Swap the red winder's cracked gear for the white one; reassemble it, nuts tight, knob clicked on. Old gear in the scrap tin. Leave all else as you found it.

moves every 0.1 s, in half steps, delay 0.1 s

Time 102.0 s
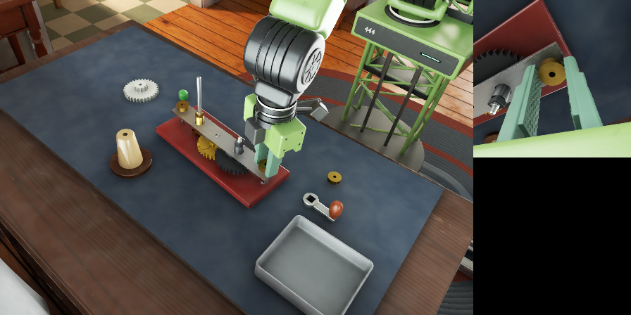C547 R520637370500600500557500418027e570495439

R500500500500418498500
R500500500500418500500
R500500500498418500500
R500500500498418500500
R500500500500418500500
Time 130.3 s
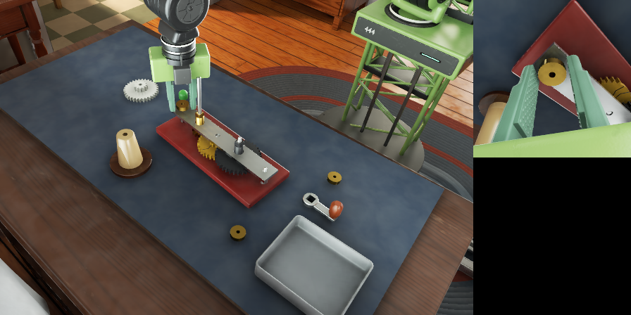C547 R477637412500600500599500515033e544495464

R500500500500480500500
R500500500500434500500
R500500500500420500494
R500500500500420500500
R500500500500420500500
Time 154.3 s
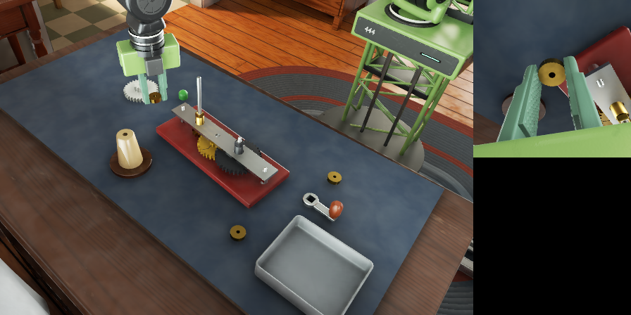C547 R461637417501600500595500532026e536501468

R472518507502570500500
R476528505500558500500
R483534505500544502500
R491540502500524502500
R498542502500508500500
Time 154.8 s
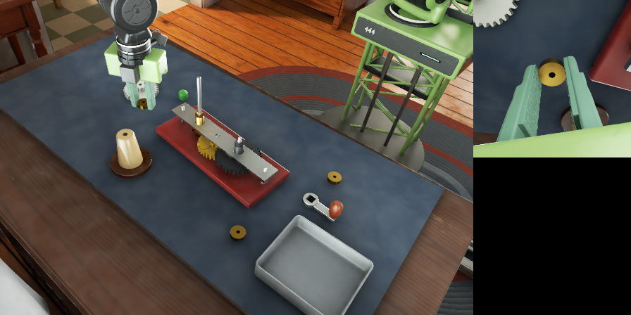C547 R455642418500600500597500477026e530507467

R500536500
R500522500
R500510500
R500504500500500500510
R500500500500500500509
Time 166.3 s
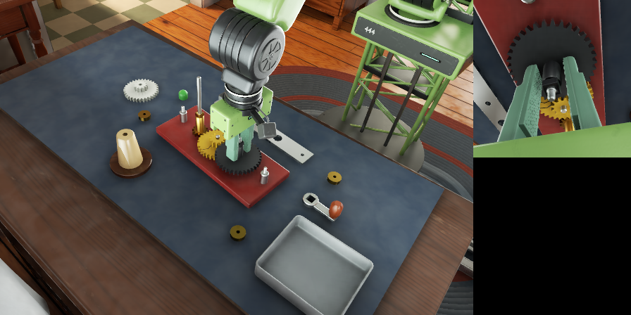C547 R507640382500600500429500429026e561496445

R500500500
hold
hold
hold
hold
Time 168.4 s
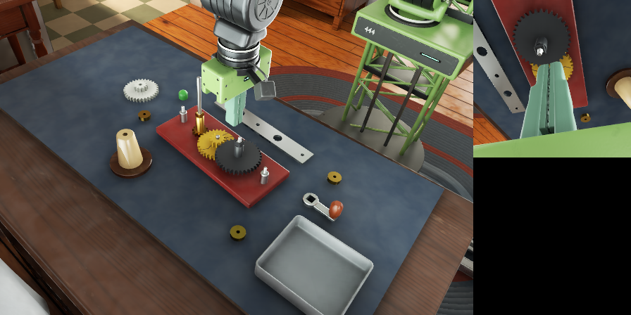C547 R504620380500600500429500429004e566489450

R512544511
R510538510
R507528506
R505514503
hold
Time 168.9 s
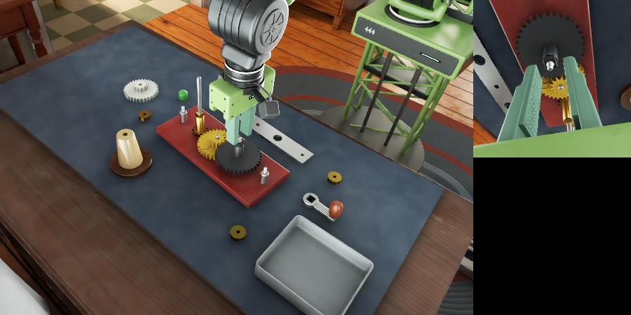C547 R507629382500600500429500429026e564491448

R500500500
hold
hold
hold
R500522500
R500542500
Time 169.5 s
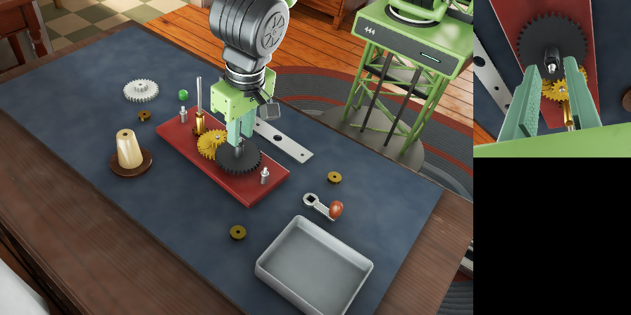C547 R507631382500600500429500429026e564491448

R500548500
R500536500
R500522500
hold
hold
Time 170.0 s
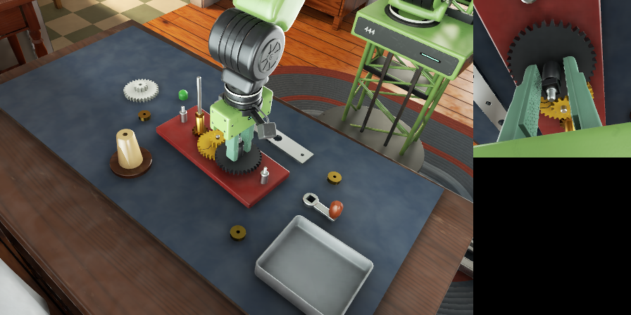C547 R507641382500600500429501429026e561496445

R500500500500500500474
hold
hold
hold
hold
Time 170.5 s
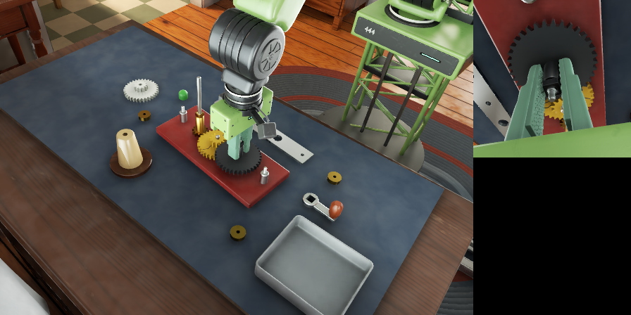C547 R507641382500600500429500429017e561496445

hold
hold
hold
R500474500
R500448500
R500424502
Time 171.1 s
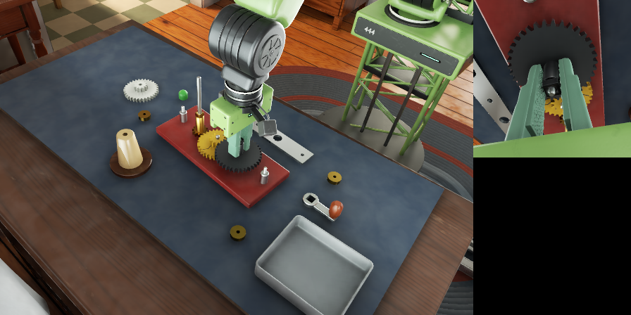C547 R507637382500600500429500429017e562495445

R498416500
R500418500
R496436497
R484470487
R470502478
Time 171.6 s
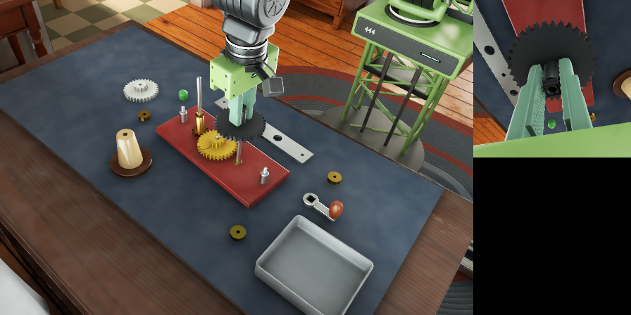C547 R507618382500600500429500429017e568486452

R454534464
R444550456
R435562448
R431564447
R434562446
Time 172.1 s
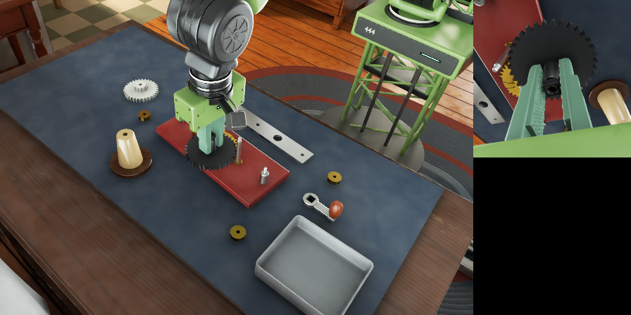C547 R492629371501600501429501429017e558500444

R441560451
R458556467
R478550485
R495534497
R498522498
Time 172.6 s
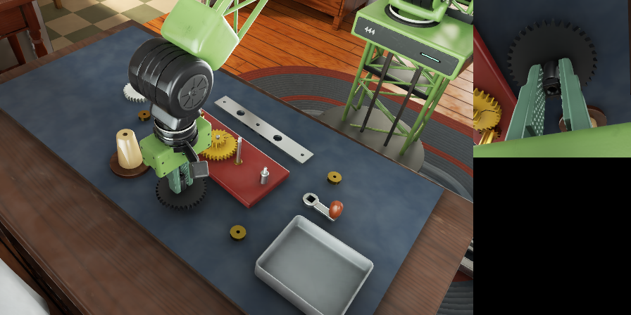C547 R481644362500600501429501429017e547519435

R500512500
R500504500500500500510
R500500500500500500509
R500500500
hold
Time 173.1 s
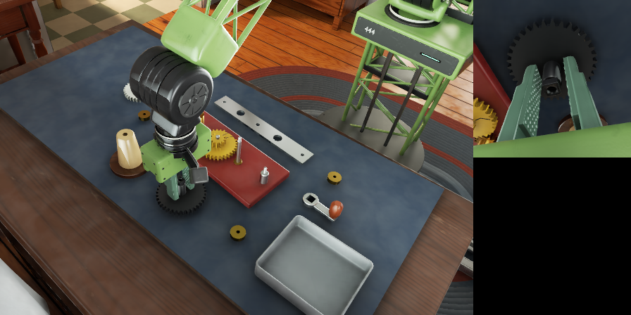C547 R481646362500600500429500429026e546521434

hold
hold
R500478500
R502454502
R503434507
R507432516500500500511
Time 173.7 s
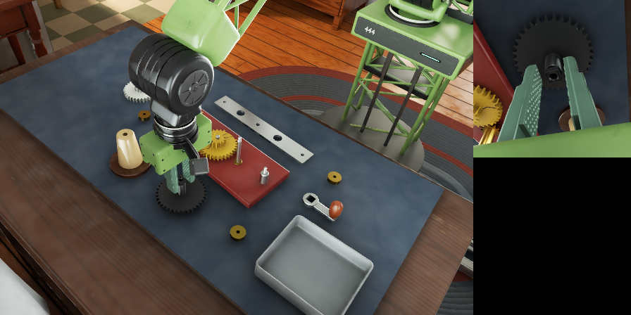C547 R481640362500600500429500429026e548518435

R519454539
R532480562
R539502579
R544510586
R542512584
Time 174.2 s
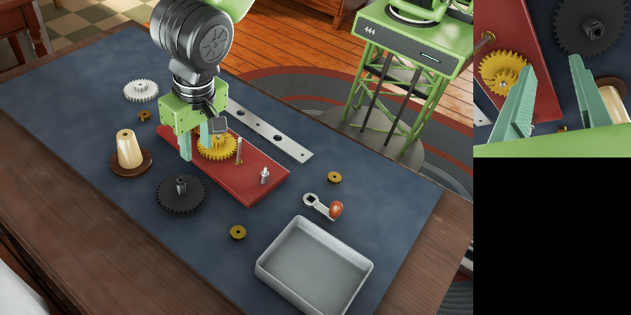C547 R488632377500600500429500429037e553504444

R538512575
R529510557
R519506537
R509504518
R503500507
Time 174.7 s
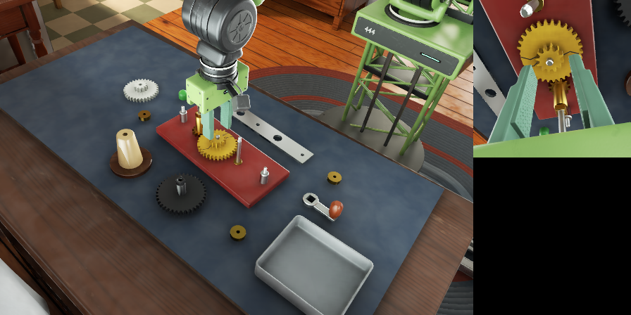C547 R496635392500600500429500429037e557494453

hold
hold
hold
R500520500
R500538500
R500542498
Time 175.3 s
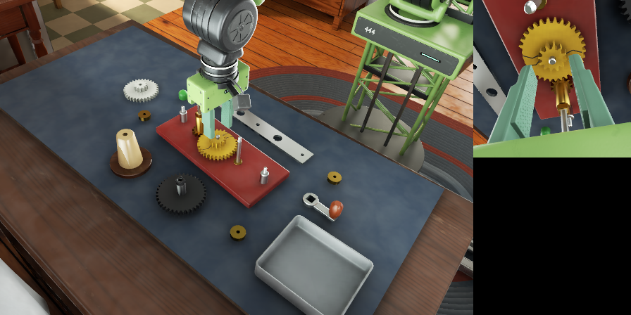C547 R497636393500600500429500429037e556494452

R500532500
R500520500
hold
hold
R500500500498500500463
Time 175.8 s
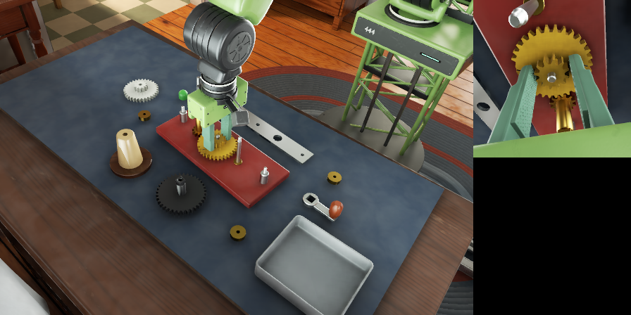C547 R497644393500600500429500429037e554498450

hold
hold
hold
hold
hold
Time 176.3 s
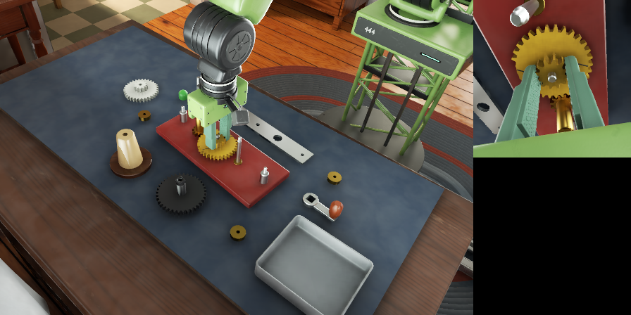C547 R497644393500600500429500429028e554498450

hold
hold
R500478500
R500454500
R500430500
R500422498
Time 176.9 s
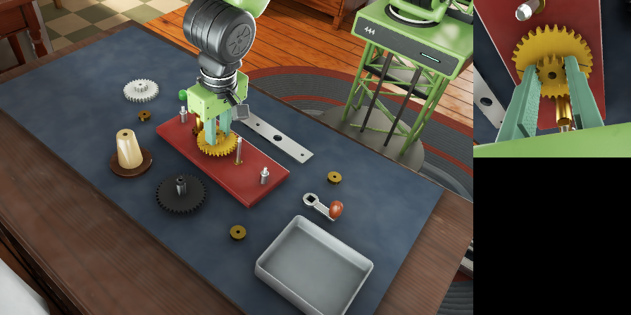C547 R497639393500600499429500429028e555495452

R506422491
R515432478
R527464457
R539494439
R547516422
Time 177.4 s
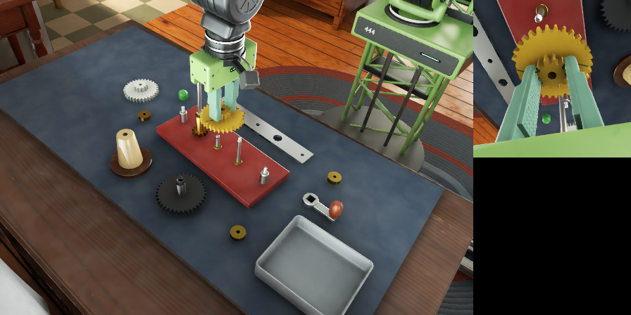C547 R500621388500600499429500429028e563488455

R550520416
R552520415
R554522415
R552522415
R552520415
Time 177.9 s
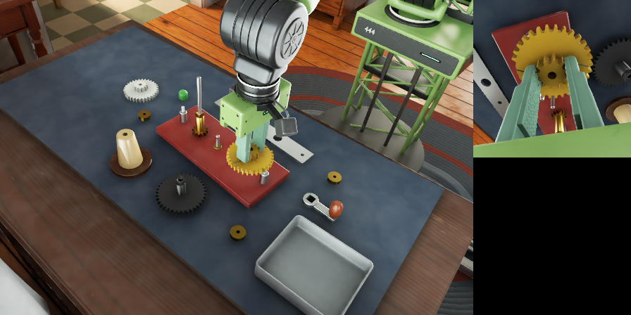C547 R513626366500600500429500429028e569495440

R552522415
R552520415
R552522415
R554522417
R551520421
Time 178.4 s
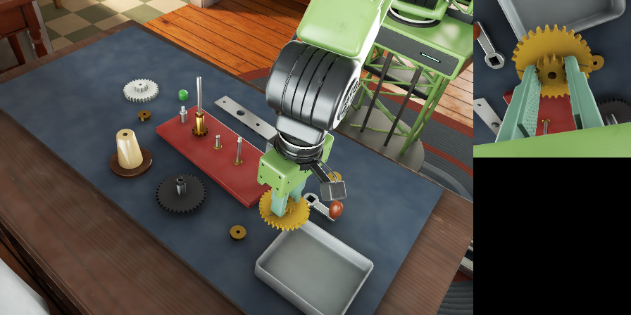C547 R527632342500600500429500429028e576505425

R543516429
R534514446
R522510464
R512504482
hold
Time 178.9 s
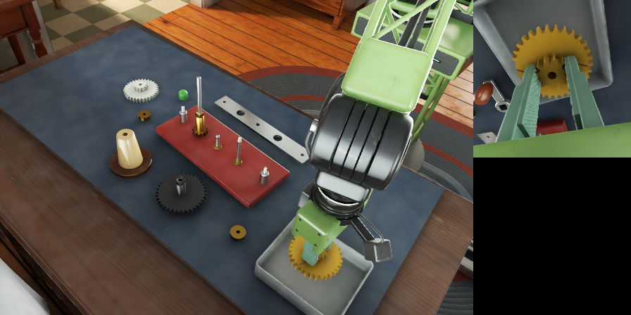C547 R537636325500600500429500429028e582514414

hold
hold
hold
R500520500
R500540500
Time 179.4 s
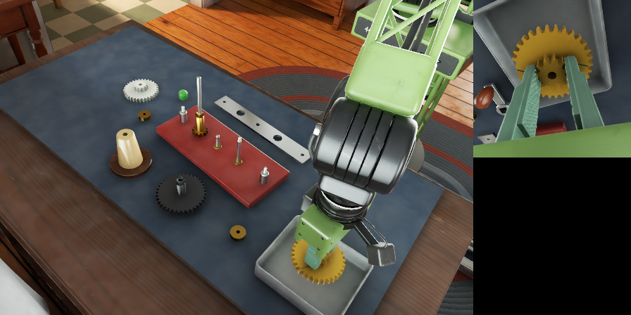C547 R538637325500600499429500429028e582514414

R498548500
R498542500
R500532500
R500522500
R500508500
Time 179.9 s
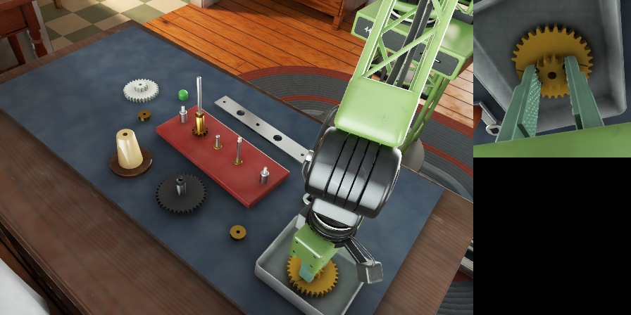C547 R538648325500600500429500429028e580520411

R500504500500500500510
R500502500500500500509
R500500500
hold
hold
hold
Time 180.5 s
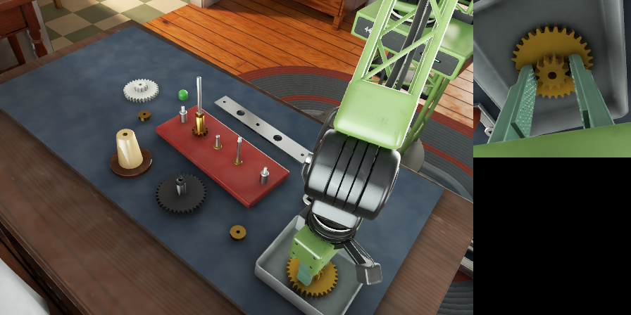C547 R538648325500600500429500429037e580520411

R500476500
R500450500
R500426500
R498418500
R495414505
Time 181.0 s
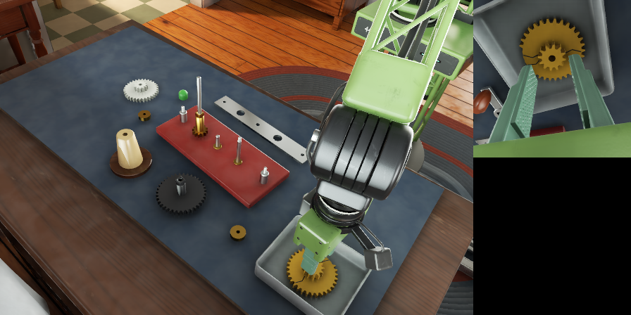C547 R538637325500600500429500429037e582516413

R487418514
R465448534502498500500
R441480551502496500500
R428502563500496500500
R422506570500496500500
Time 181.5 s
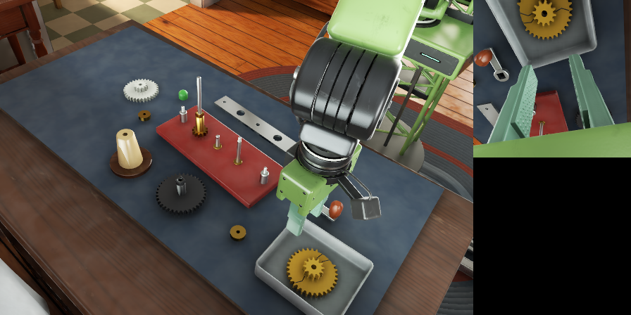C547 R528623333500600500431500428037e580507422

R420508572500494500500
R420512572
R420512573500496500500
R420510572500494500500
R420510572
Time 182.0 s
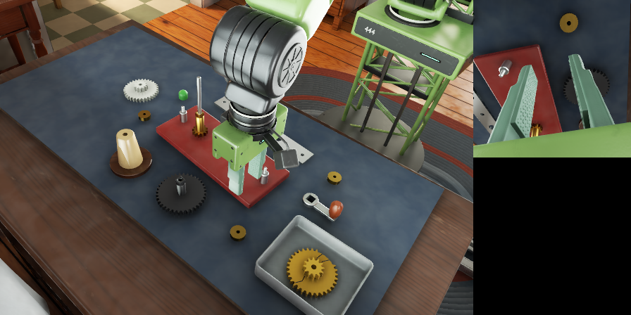C547 R507625353500600500434500425037e567503432

R422510572500496500500
R423510576500494500500
R425510579
R430510582502496502500
R434510585502494502500
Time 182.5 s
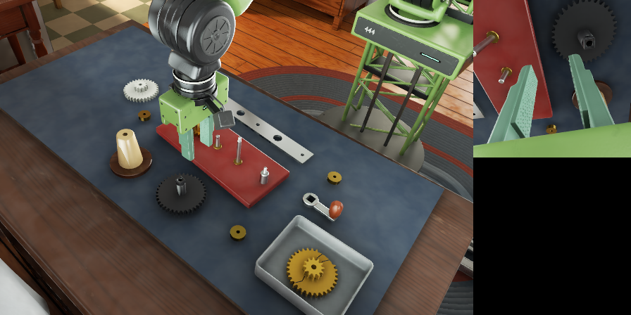C547 R486628374501600499437500422037e554503444

R439510588
R441510590500496500500
R447508591500496500500
R450510594500496500500
R450510596500494500500
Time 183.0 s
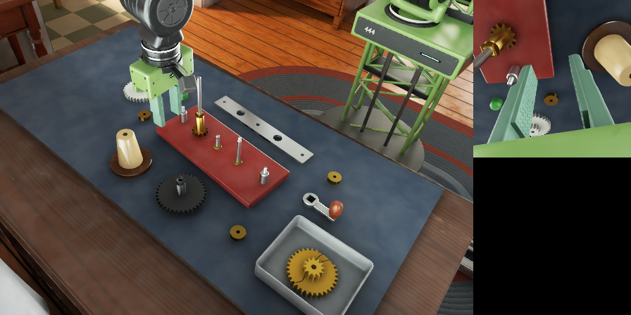C547 R470631398500600500441500419037e544501457

R452510596
R452510594502496500500
R452512596502494500500
R450512596
R450510594500496500500
